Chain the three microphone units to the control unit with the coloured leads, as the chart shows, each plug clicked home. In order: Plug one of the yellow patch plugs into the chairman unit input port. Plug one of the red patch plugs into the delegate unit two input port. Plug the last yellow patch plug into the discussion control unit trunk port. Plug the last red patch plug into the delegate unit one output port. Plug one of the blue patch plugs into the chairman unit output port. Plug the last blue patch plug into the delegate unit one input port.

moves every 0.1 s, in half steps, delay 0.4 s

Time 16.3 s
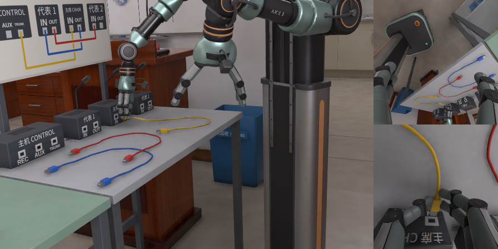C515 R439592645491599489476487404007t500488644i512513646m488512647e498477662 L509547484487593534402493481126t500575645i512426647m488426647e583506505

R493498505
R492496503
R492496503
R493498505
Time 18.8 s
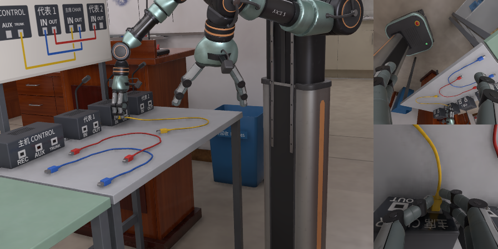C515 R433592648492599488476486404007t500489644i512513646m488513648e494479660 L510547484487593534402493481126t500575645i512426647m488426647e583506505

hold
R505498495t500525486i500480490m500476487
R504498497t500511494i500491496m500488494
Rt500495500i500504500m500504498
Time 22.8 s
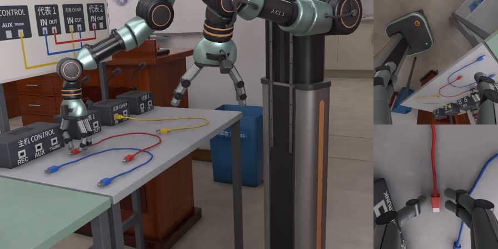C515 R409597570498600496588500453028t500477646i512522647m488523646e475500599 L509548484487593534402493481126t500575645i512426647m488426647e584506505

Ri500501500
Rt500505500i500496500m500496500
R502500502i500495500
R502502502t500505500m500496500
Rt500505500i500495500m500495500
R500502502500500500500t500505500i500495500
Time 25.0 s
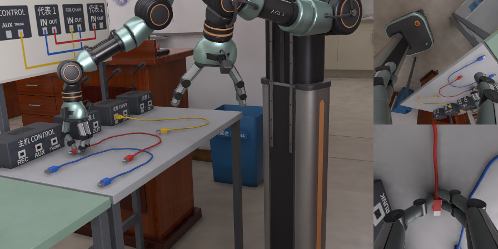C515 R409597569498600496588500452007t500489644i512511646m488515647e475500598 L509548484487593534402493481126t500575645i512426647m488426647e584506505

R564460603497546496500
R563472606497546496500
R563482606497542494500
R563488608497540494500
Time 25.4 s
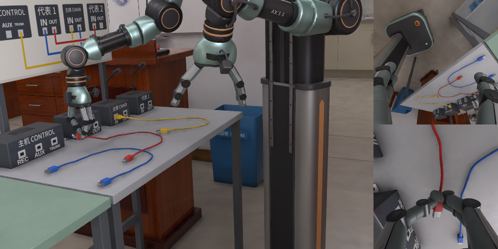C515 R416585579499600497576499435000t500495642i512499641m488518648e487502618 L509548484487593534402493481126t500575645i512426647m488426647e584506505

R563492610497538496500
R561494608498536498500
R562496612498536498500
R562498612497536496500
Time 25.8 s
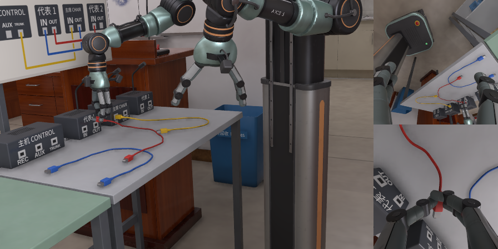C515 R429579602500600495552496415000t500495642i512499641m488518648e495493645 L509548484487593534402493481126t500575645i512426647m488426647e583506505

R562502612497536496500
R559504610498536498500
R559504610496536499500
R557506611496536499500
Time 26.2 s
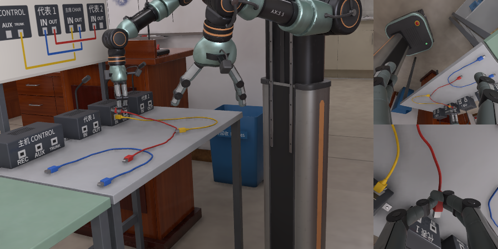C515 R441579625500600494527494404000t500495642i512499641m488518648e497472665 L509547484487593534402493481126t500575645i512426647m488426647e583506505

R555508611498538498500
R551512610498538498500
R546520614498542498500
R535528610498544500500
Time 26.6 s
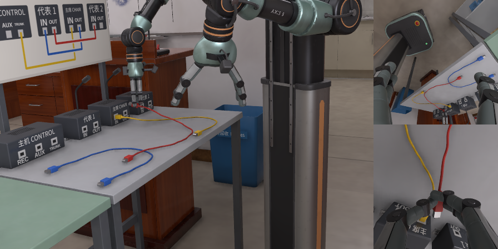C515 R454580648500600491501491400000t500495642i512499641m488518648e494454674 L509547484487593534402493481126t500575645i512426647m488426647e583506505

R509534588498538500500
R489538562498530500500
R479532532498516500500
R482520513500506500500
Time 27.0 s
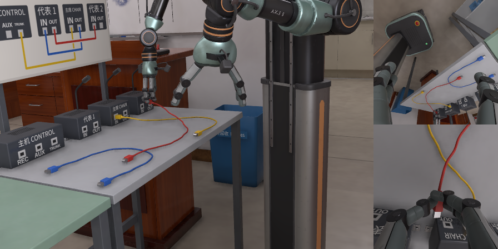C515 R463584672498599490472489405000t500495642i512499641m488518648e499455675 L509547484487593534402493481126t500575645i512426647m488426647e583506505

R488508504
hold
hold
hold
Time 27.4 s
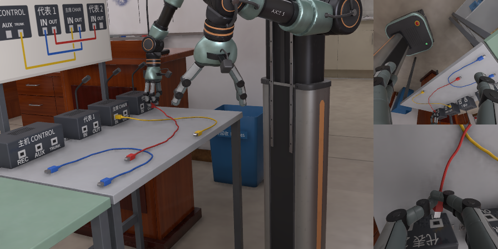C515 R461591684496599488455487411000t500495642i512499641m488518648e501467670 L509547484487593534402493481126t500575645i512426647m488426647e584506505

hold
R499498496 B499499500
R497498490 B497498500
R494498485 B494497500
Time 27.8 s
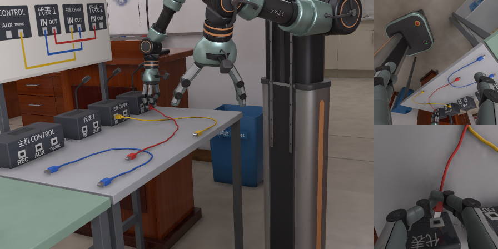C515 R460592684496599489455488412000t500495642i512499641m488518648e501467669 L509547484487593534402493481126t500575645i512426647m488426647e584506505

R491498481 B491495499
R488498477 B489494499
R488498476 B487493499
R488498476 B487494499
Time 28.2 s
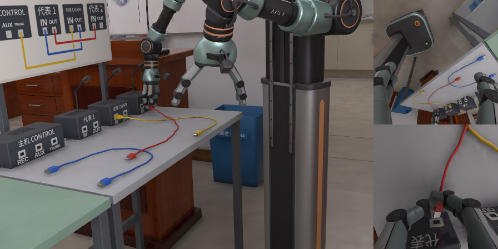C515 R460592684496599489455488411000t500495642i512499641m488518648e501467670 L509548484487593534402493481126t500575645i512426647m488426647e584506505

R488498477 B488494499
R488496477 B491495500
R491496481 B493495500
R496498488 B495497500
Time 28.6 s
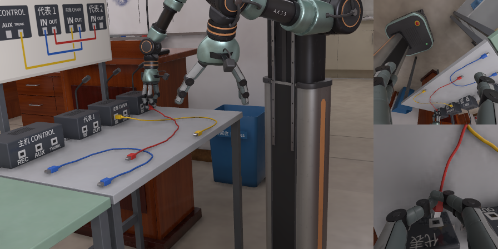C515 R460592684496599489455488412000t500495642i512499641m488518648e504467675 L512547490487593534402493481126t500575645i512426647m488426647e587506511

hold
hold
R502496498
hold
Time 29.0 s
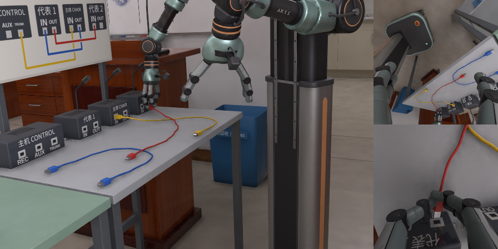C515 R460592684496599489455488412000t500495642i512499641m488518648e506468679 L514547494487593534402493481126t500575645i512426647m488426647e589506514

hold
hold
hold
hold
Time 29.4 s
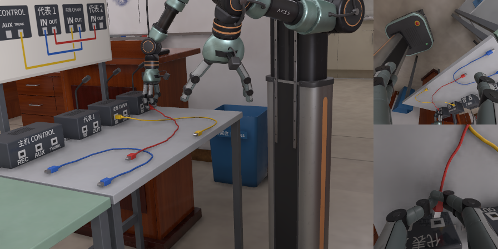C515 R460592684496599489455488412000t500495642i512499641m488518648e506468679 L514547494487593534402493481126t500575645i512426647m488426647e589506514

hold
R500500502494492499500
R501502504485486496500
R499502504483484496500
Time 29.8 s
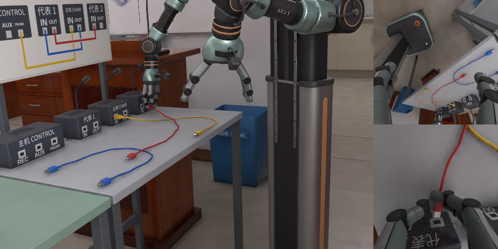C515 R460592684496599489455488412000t500495642i512499641m488518648e506468679 L514547494487593534402493481126t500575645i512426647m488426647e589506514

R498502502485486496500
R500500500490490498500
hold
hold
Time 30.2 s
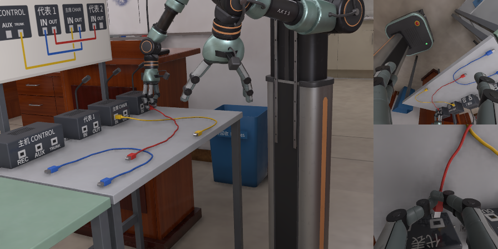C515 R460592685498599484459484410000t500495642i512499641m488518648e505470677 L514547494487593534402493481126t500575645i512426647m488426647e589506514

hold
hold
R498498502
R494498503
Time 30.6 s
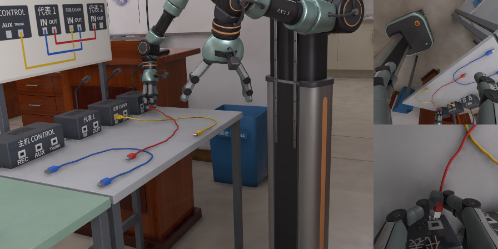C515 R460593685501597476465478409000t500495642i512499641m488518648e502473675 L514547494487593534402493481126t500575645i512426647m488426647e589506514

R492498503
R492498503
R492498503
R494496503
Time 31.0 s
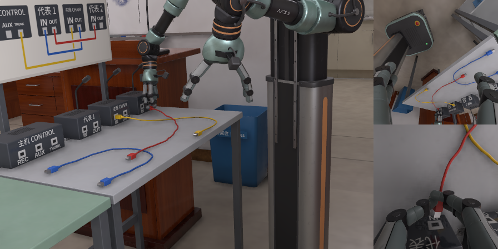C515 R460593685501597476465478409000t500495642i512499641m488518648e502473674 L514547494487593534402493481126t500575645i512426647m488426647e589506514

R494496503
R493498505
R493498505
R492498503
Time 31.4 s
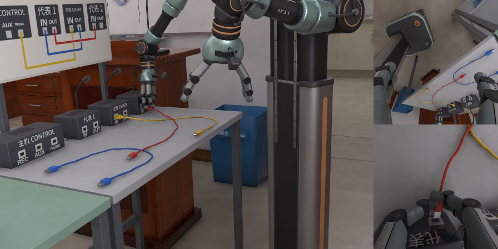C515 R458593686501597476465478409000t500495642i512499641m488518648e500475673 L514547494487593534402493481126t500575645i512426647m488426647e589506514

R490498503
R487498506
R500500500500500500500
R500498498
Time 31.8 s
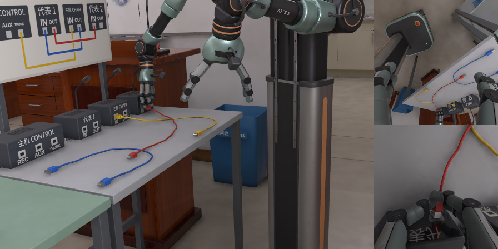C515 R457593687501597476465478409000t500495642i512499641m488519648e499476672 L514547494487593534402493481126t500575645i512426647m488426647e589506514

hold
hold
Rt500522486i500490495m500469485
hold
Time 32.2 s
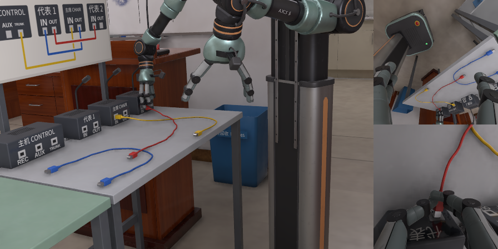C515 R457593687501597475465477409000t500495642i512499641m488519648e499476672 L515547494487593534402493481126t500575645i512426647m488426647e589506514

hold
R500498500502500502500
R504498497
R506498497
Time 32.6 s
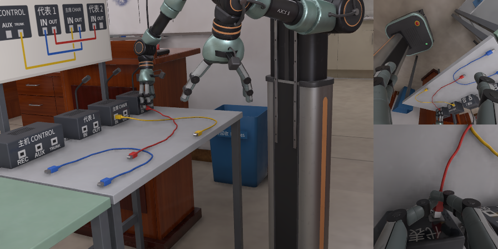C515 R457593687501597475465477409000t500495642i512500641m488519648e499476672 L514547494487593534402493481126t500575645i512426647m488426647e589506514

R510498497
R511498494
R509498495
R509498495
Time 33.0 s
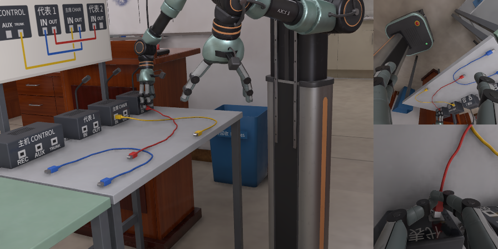C515 R457593687501597476465478409000t500495642i512499641m488519648e500475673 L514547494487593534402493481126t500575645i512426647m488426647e589506514

R509498495
R509498495
R507498495
R507496495
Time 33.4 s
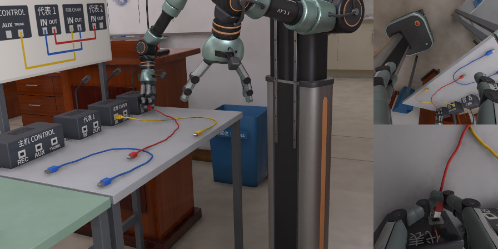C515 R458593686501597476465478409000t500495642i512499641m488519648e501474674 L514547494487593534402493481126t500575645i512426647m488426647e589506514

hold
hold
hold
R500498500
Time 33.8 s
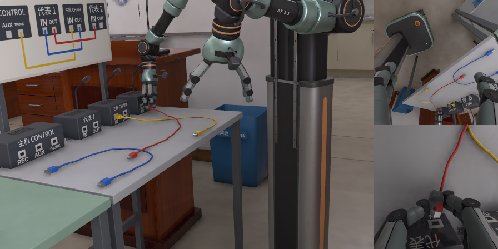C515 R460593685501597476465478409000t500495642i512499641m488519648e502473675 L514547494487593534402493481126t500575645i512426647m488426647e589506514

R498498500
R494498503500500498500
R495498505502498498500
R492498503
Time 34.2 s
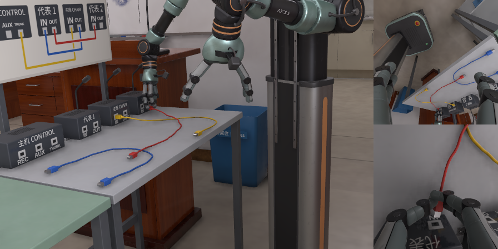C515 R460593685501597476465478409000t500495642i512499641m488519648e502473675 L514547494487593534402493481126t500575645i512426647m488426647e589506514

R492498503
R493498505
R492498503
R492498503
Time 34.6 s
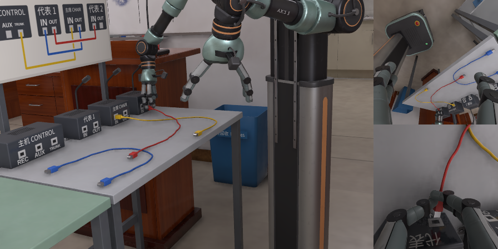C515 R458593686502597477466479408000t500495642i512499641m488519648e501474674 L514547494487593534402493481126t500575645i512426647m488426647e589506514

R494498503
R493498505
R489498506
R485498506
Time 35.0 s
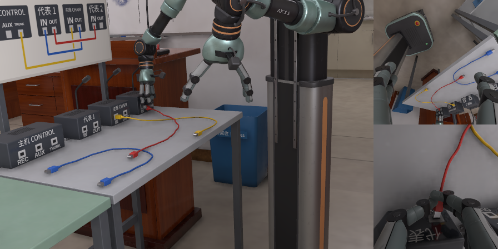C515 R457593687502597477466479408000t500495642i512499641m488519648e499475672 L514547494487593534402493481126t500575645i512426647m488426647e589506514

R500500500500500500500
hold
hold
R500498500
